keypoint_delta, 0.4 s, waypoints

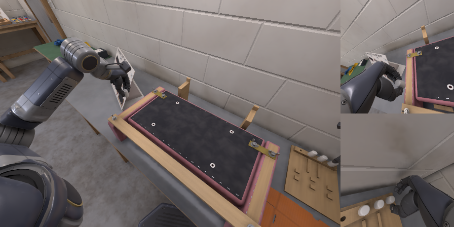R 790 585 230, 0 100 0, 99 0 12, 35, tips 15 22 124, 23 71 125, 6 72 125, -10 40 66, -22 39 60. L -203 356 447, 0 100 0, -16 0 -99, 14, tips 14 -32 124, 23 -62 125, 6 -59 125, -10 -43 56, -22 -42 51. Base. Camera 659, 0 75 67, 100 0 0

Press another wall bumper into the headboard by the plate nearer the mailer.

R500531499496500499505500499t500499500i500500500m500500500r500500500l500500500 L500500500502500513498500487t503484495i498512496m500504498r500500500l501500500 B500500500
